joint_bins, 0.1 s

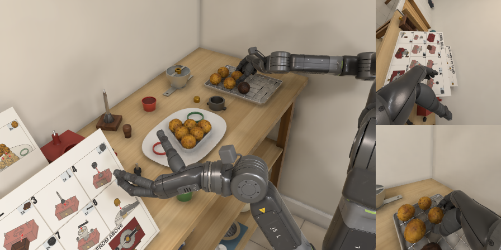R joints 30 51 -37 98 3 -62 110, 584 -384 38, 58 16 -80, 51 -83 21, 27, tips 15 17 125, 15 76 126, 7 44 74, -10 40 66, -21 39 59. L joints 1 13 23 143 2 -63 124, 433 386 271, 97 -20 14, -24 -90 37, 96, tips 15 12 123, 21 -106 124, 4 -106 125, -13 -107 122, -28 -104 102. Torso joints 291. Base. Camera 45 801 772, 44 -66 -61, -84 -54 -1

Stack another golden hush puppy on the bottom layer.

128 128 128 128 128 128 128 30 128 121 127 128 133 127 128 128 128 128 128 128 128 128 128 128 128 128 128 128 128 128 255 128 128 128 128 128 128 128 128 128 128 128 128 128 128 128 128 128 128 128
